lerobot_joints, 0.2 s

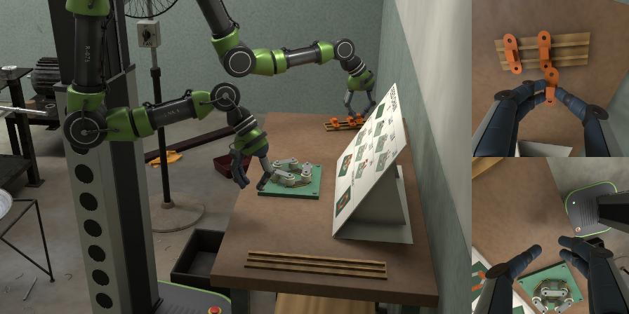R joints -28 -17 121 -24 -71 -141, 386 -107 97, 0 0 -100, -99 17 0, 26, tips 0 -22 145, 12 21 146, -12 21 146. L joints 33 16 80 12 -58 161, 555 507 72, 0 0 -100, 96 29 0, 10, tips 0 14 145, 12 -13 146, -12 -13 147. Torso joints 756. Base. Camera 825 -1350 820, -32 84 -44, 94 35 -3
{"right_j1.pos": -27.9, "right_j2.pos": -17.4, "right_j3.pos": 120.7, "right_j4.pos": -24.5, "right_j5.pos": -71.5, "right_j6.pos": -141.0, "right_grip.pos": 21, "right_thumb_x.pos": 0.0, "right_thumb_y.pos": -22.2, "right_thumb_z.pos": 145.1, "right_index_x.pos": 11.5, "right_index_y.pos": 20.6, "right_index_z.pos": 146.4, "right_middle_x.pos": -11.5, "right_middle_y.pos": 21.1, "right_middle_z.pos": 146.4, "left_j1.pos": 33.1, "left_j2.pos": 16.0, "left_j3.pos": 80.1, "left_j4.pos": 12.4, "left_j5.pos": -57.6, "left_j6.pos": 160.7, "left_grip.pos": 8, "left_thumb_x.pos": 0.0, "left_thumb_y.pos": 13.9, "left_thumb_z.pos": 144.9, "left_index_x.pos": 11.5, "left_index_y.pos": -13.4, "left_index_z.pos": 146.4, "left_middle_x.pos": -11.5, "left_middle_y.pos": -12.6, "left_middle_z.pos": 146.5, "t1.pos": 755.5, "forward.pos": 0.0, "left.pos": 0.0, "turn_left.pos": 0.0}

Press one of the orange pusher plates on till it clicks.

{"right_j1.pos": -27.9, "right_j2.pos": -17.4, "right_j3.pos": 120.7, "right_j4.pos": -24.5, "right_j5.pos": -71.5, "right_j6.pos": -140.9, "right_grip.pos": 21, "right_thumb_x.pos": 0.0, "right_thumb_y.pos": -22.3, "right_thumb_z.pos": 145.1, "right_index_x.pos": 11.5, "right_index_y.pos": 20.4, "right_index_z.pos": 146.5, "right_middle_x.pos": -11.5, "right_middle_y.pos": 21.8, "right_middle_z.pos": 146.6, "left_j1.pos": 28.4, "left_j2.pos": 9.4, "left_j3.pos": 89.6, "left_j4.pos": 16.0, "left_j5.pos": -62.0, "left_j6.pos": 155.1, "left_grip.pos": 0, "left_thumb_x.pos": 0.0, "left_thumb_y.pos": 7.9, "left_thumb_z.pos": 142.4, "left_index_x.pos": 11.5, "left_index_y.pos": -8.6, "left_index_z.pos": 144.1, "left_middle_x.pos": -11.5, "left_middle_y.pos": -6.7, "left_middle_z.pos": 144.6, "t1.pos": 755.6, "forward.pos": 0.0, "left.pos": 0.0, "turn_left.pos": 0.0}
